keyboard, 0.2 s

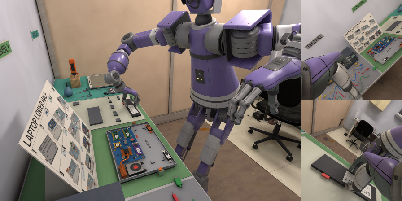R -126 505 1014, 0 100 0, 92 0 38, 37, tips 15 20 124, 24 71 125, 6 73 125, -10 42 58. L 246 212 381, 0 100 0, 98 0 19, 96, tips 15 12 123, 21 -106 124, 4 -106 125, -13 -107 122. Base. Camera 528, 0 43 90, 100 1 0

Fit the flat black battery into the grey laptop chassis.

R> x15 thumb 0 1 0 ring 0 1 -1
